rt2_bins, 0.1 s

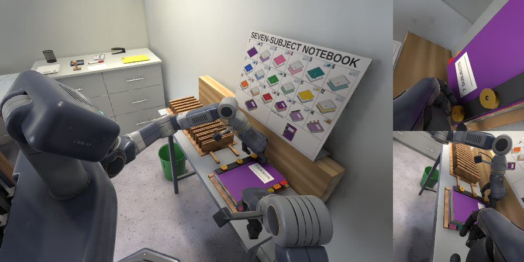R 368 -147 115, 0 0 -100, 46 89 0, 19, tips 17 24 106, 17 70 108, 6 44 74, -10 41 66, -21 39 60. L 598 72 44, 33 10 -94, -25 97 1, 19, tips 17 -23 107, 17 -70 108, 7 -44 67, -10 -40 60, -21 -39 54. Base. Camera 133 -320 594, 37 71 -60, 88 -47 -1

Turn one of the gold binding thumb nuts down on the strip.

0 128 128 128 128 128 128 206 128 128 128 128 128 128 128 128 128 128 128 128 128 128 128 128 129 128 127 128 167 205 128 128 128 128 128 128 128 128 130 128 128 128 128 128 128 128 128 128
